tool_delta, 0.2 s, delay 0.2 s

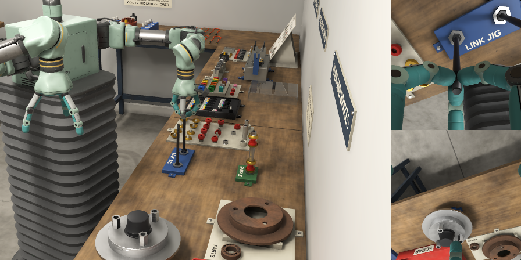R -356 493 1136, 0 100 0, 88 0 47, 142, tips 0 -82 147, 71 41 147, -71 41 147. L -20 626 1524, 0 100 0, -14 0 -99, 5, tips 0 11 132, 8 -5 131, -9 -5 132. Base. Camera 776, 1 40 91, 100 -3 0

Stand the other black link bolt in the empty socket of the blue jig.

R500500500 L500501509500500500495t500493496i491505493m509506493 B500500500
